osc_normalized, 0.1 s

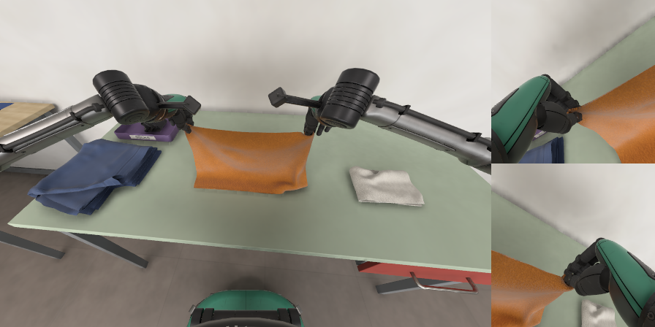R 512 -174 1027, 26 -8 -96, 92 -27 27, 0, tips 16 42 124, 22 52 126, 4 51 126, -11 42 119, -28 49 109. L 543 169 1015, 27 -2 -96, -96 8 -27, 0, tips 16 -39 124, 22 -51 126, 3 -46 124, -12 -47 121, -28 -49 110. Base. Head 0 40. Camera 138 0 1296, 68 0 -73, 0 -100 0

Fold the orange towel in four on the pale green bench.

[0.034, -0.003, -0.032, -0.008, -0.027, 0.001, 1.00, 0.000, 0.000, 0.000, 0.000, 0.000, 0.000, 0.000, 0.000, 0.000, 0.000, 0.000, 0.000, 0.000, 0.000, 0.000, 0.033, -0.002, -0.034, -0.001, -0.020, 0.000, 0.99, 0.000, 0.000, 0.000, 0.000, 0.000, 0.000, 0.000, 0.000, 0.000, 0.000, 0.000, 0.000, 0.000, 0.000, 0.000, 0.000, 0.000, 0.000, 0.000, 0.000]
